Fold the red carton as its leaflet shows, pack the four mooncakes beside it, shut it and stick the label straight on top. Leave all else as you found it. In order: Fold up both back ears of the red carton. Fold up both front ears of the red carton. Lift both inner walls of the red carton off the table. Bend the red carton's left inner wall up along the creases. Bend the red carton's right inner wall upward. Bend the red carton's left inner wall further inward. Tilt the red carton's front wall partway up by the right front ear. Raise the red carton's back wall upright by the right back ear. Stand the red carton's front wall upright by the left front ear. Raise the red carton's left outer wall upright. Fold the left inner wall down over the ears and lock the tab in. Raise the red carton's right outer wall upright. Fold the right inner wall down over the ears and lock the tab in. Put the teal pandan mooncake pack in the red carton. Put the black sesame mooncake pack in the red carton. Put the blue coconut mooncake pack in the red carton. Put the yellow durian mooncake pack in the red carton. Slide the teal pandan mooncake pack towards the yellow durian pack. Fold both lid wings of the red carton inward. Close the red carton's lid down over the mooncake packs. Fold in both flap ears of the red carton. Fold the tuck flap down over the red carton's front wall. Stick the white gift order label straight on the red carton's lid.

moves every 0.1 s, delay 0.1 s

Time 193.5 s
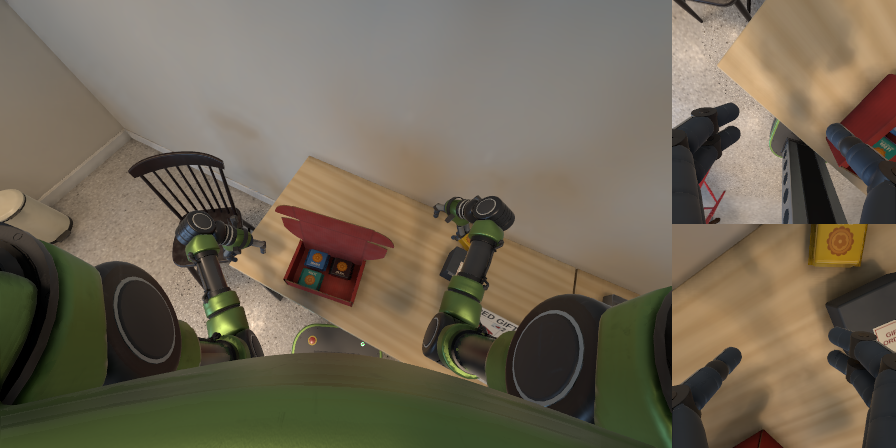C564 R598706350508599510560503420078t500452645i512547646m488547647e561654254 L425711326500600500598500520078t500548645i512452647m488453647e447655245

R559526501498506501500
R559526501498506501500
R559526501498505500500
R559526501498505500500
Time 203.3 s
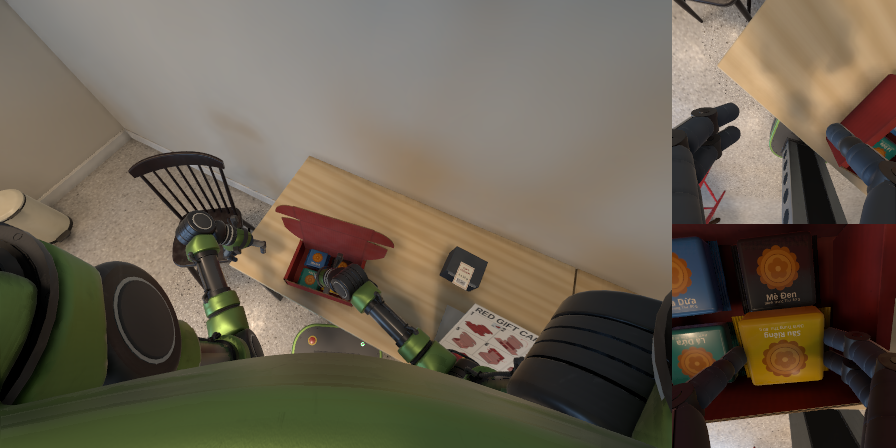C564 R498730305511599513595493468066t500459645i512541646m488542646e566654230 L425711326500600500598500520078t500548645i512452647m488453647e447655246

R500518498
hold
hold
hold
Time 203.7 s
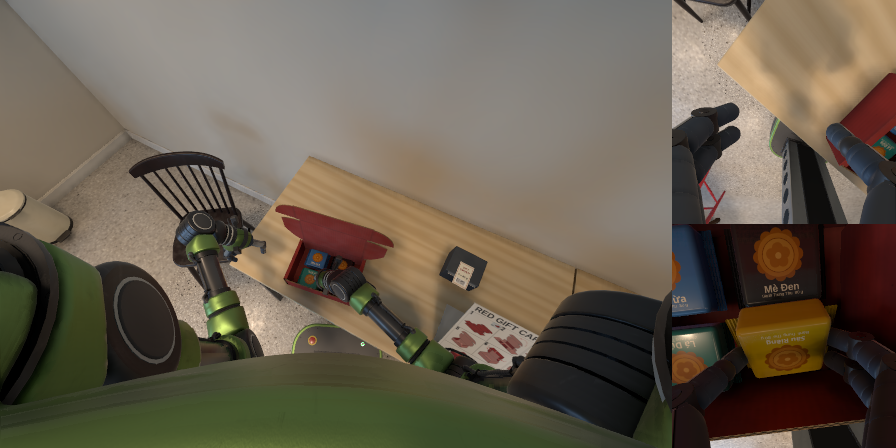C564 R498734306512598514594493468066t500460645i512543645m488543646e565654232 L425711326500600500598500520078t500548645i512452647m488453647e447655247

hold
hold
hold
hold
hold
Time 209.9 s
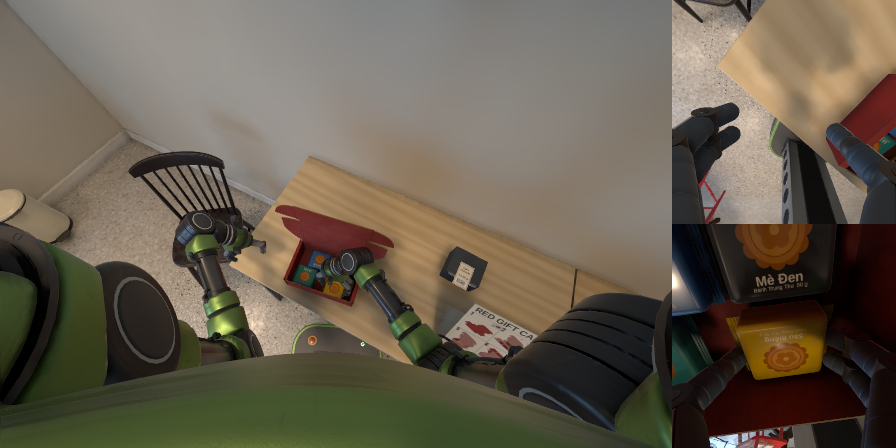C564 R498736304500598479595493469066t500459645i512542647m488542646e557655239 L425711326500600500598500520078t500548645i512452647m488453647e447655246

Rt500505500i500496500m500496501 Lt500495500i500504500m500504500
Rt500502500i500499500m500499500 Li500512500m500511500
Rt500499500i500501500m500501500 Lt500495500i500511500m500511500
R500500499t500498500i500502500m500502500 Lt500495500i500505500m500505500
Rt500496500i500503500m500503500 Lt500495500i500503500m500504500
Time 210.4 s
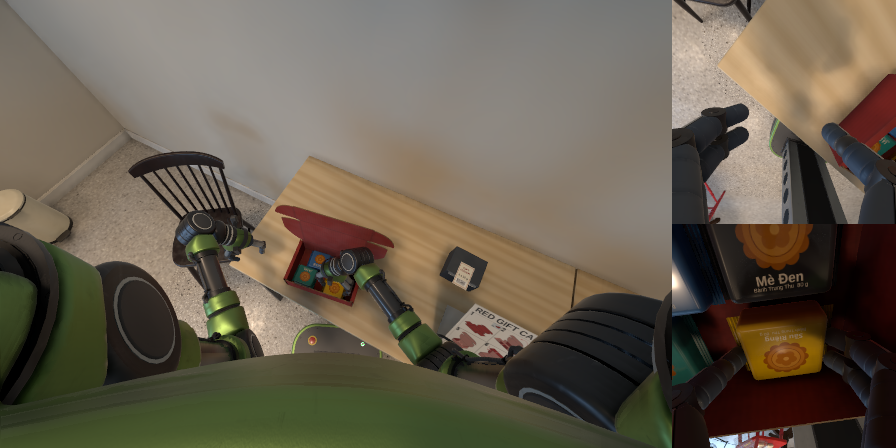C564 R498736304500598479595493469068t500458645i512543647m488544646e557655239 L425711326500600500598500520064t500543645i512462647m488462647e447655246

Rt500496500i500504500m500504500 Lt500495500m500502500
Rt500495500m500503500 Lt500497500i500504500m500504500
Ri500502500 Lt500498500i500501500m500501500
hold
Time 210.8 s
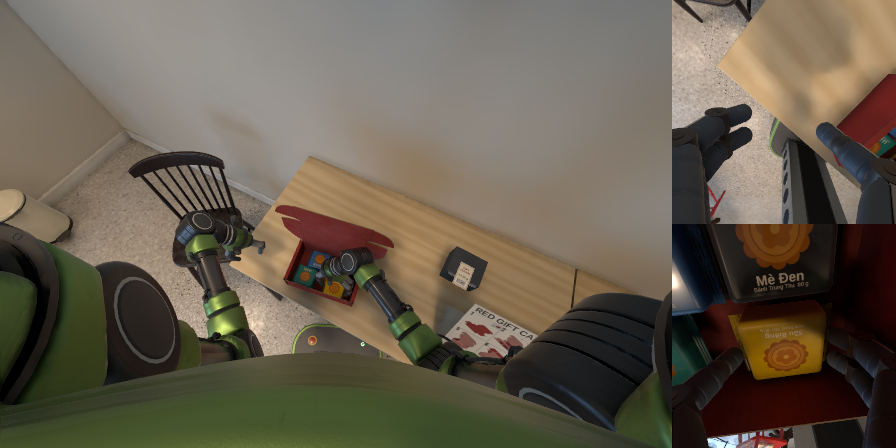C564 R498736304500598479595493469076t500454645i512547647m488547646e557655239 L425711326500600500598500520056t500538645i512464647m488464647e447655246

hold
R500498499501500500500
R501488500505500499500
R501477500508500497500
R501469500511499496500
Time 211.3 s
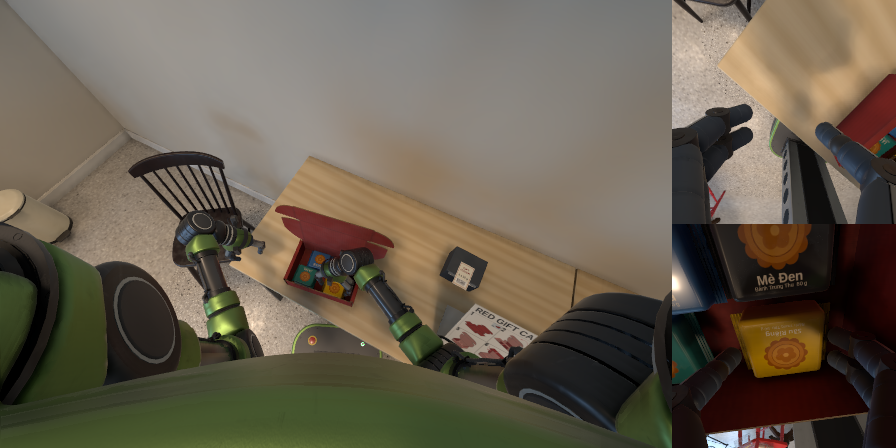C564 R498734304501598482595493469078t500452645i512547647m488547646e557655238 L425711326500600500598500520056t500537645i512464647m488464647e447655245

R501467500512499496500
R501466502513499496500
R502466503513499496500
R501466503513499496500
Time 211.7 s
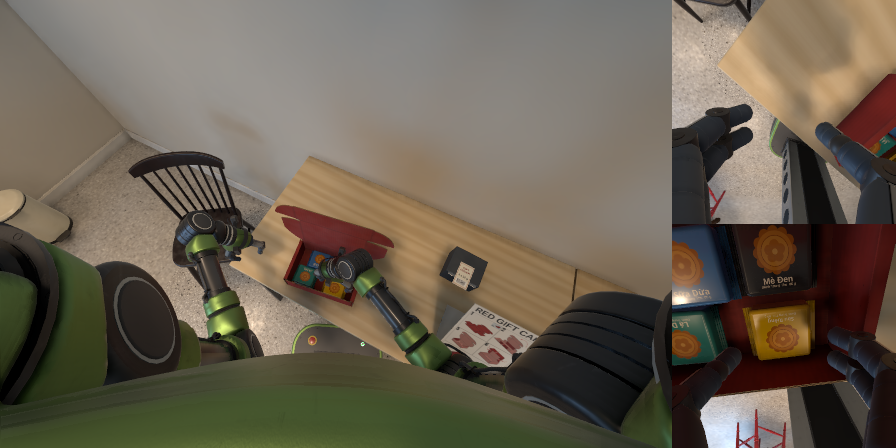C564 R498723305506600497595493469078t500452645i512547647m488547646e562655233 L425711326500600500598500520056t500537645i512464647m488464647e447655246

R502468502512499496500
R501478501508500497500
R501489500
hold
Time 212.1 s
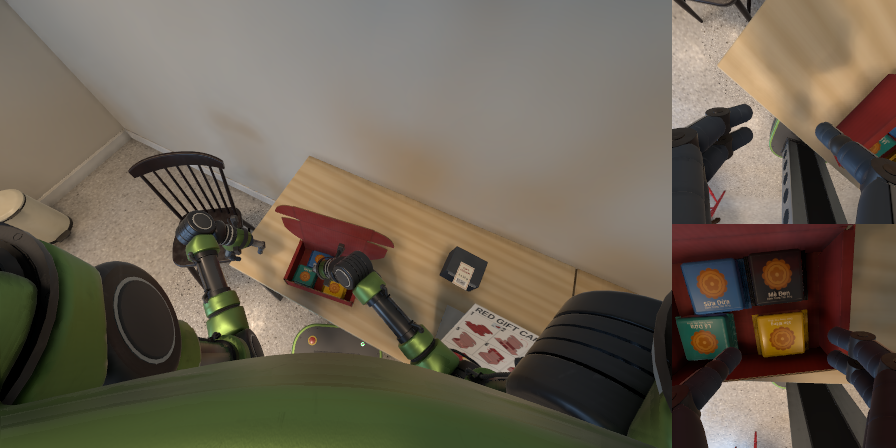C564 R499714306510599509595493468078t500452645i512547647m488547646e565654230 L425711326500600500598500520056t500537645i512464647m488464647e447655246

R500499500
hold
hold
hold
B498502499
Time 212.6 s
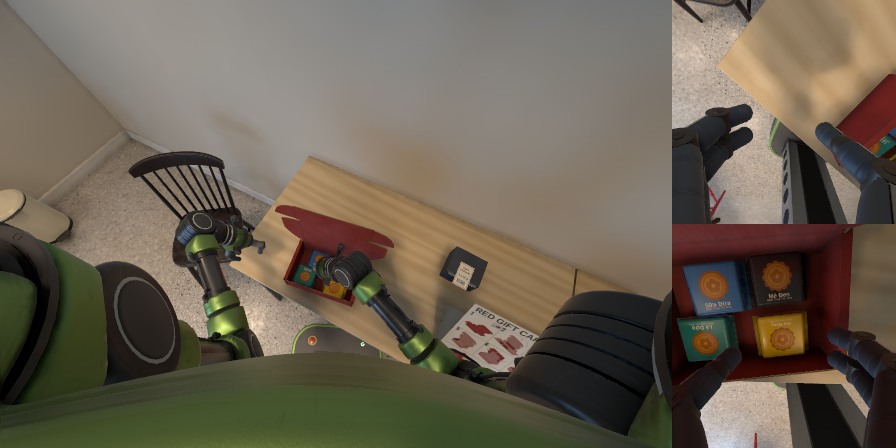C564 R499713306510599509595493468078t500452645i512547647m488547646e565654230 L425711326500600500598500520056t500537645i512464647m488464647e447655246

B491507495
B482514488
B472522482
B463529477
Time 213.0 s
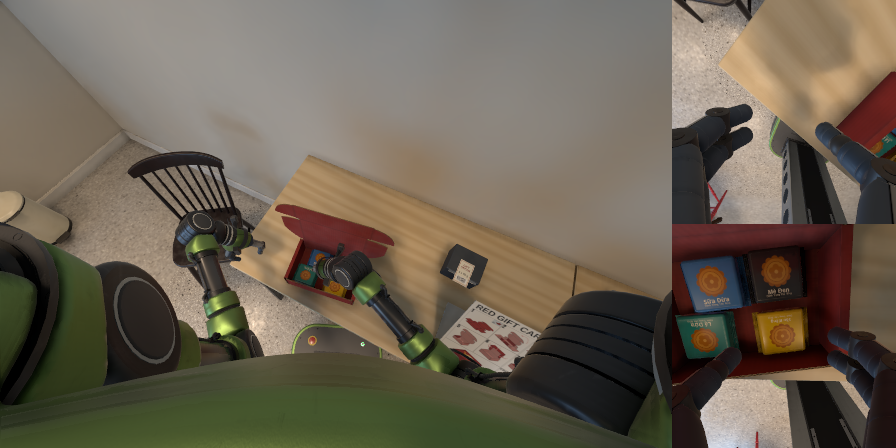C564 R498713305510599509595493468078t500452645i512547647m488547646e564654228 L424711325500600500598500520056t500537645i512464647m488464647e445655243

B455535473
B450539469
B448542466
B447544465
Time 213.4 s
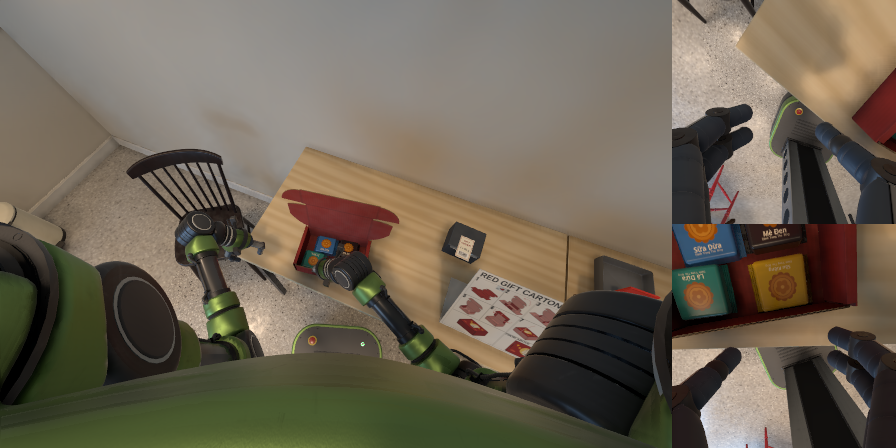C564 R498713306510599509595493468078t500452645i512547647m488547646e565654229 L425710325500600500598500520056t500537645i512464647m488464647e447655245

B448543466
B450541468
B454537470
B459532474
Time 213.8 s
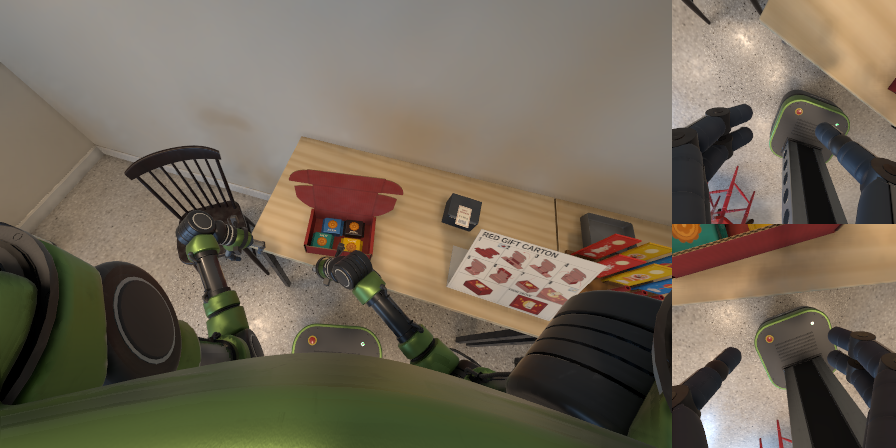C564 R499713307510599509595493468078t500452645i512547647m488547646e566654230 L425711326500600500598500520056t500537645i512464647m488464647e447655246

B467526479
B476519485
B486511491
hold
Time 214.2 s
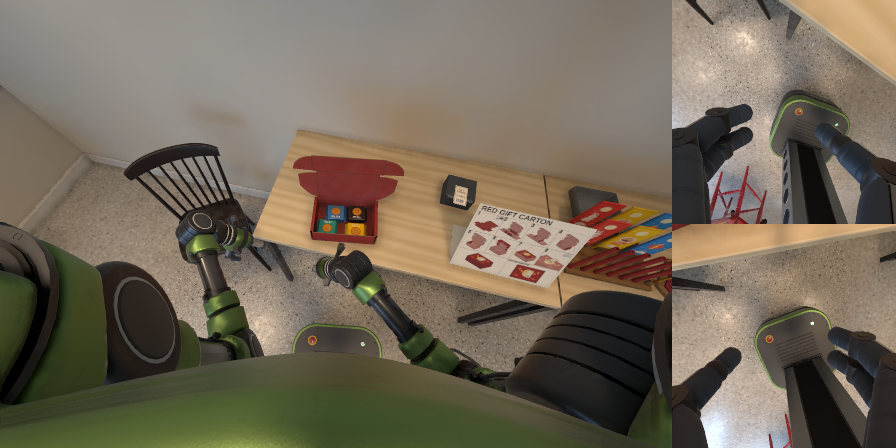C563 R499713307511599510595493468078t500452645i512547647m488547646e566654232 L426710327500600500598500520056t500537645i512464647m488464647e448655248

hold
hold
hold
hold
